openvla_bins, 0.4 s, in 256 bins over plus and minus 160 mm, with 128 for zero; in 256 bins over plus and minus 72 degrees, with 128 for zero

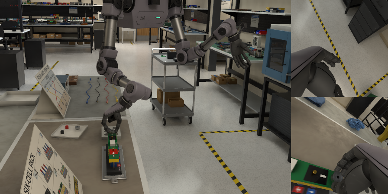R -155 154 1450, -1 96 28, -99 -6 15, 19, tips 14 29 124, 22 64 125, 5 63 124, -12 43 56, -28 40 51. L 585 -213 1742, 52 75 -42, -12 -42 -90, 96, tips 15 12 123, 26 -105 124, 5 -106 125, -16 -106 122, -40 -102 103. Base. Camera 672, 2 -96 -29

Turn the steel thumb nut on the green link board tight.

129 126 127 128 118 125 55 126 115 131 129 135 130 128 133 130 128 128 128 128 128 128 128 128 128 128 128 128 255 128 128 128 128 128 128 128 128 128 128 128 128 128 128 128 128 128 128
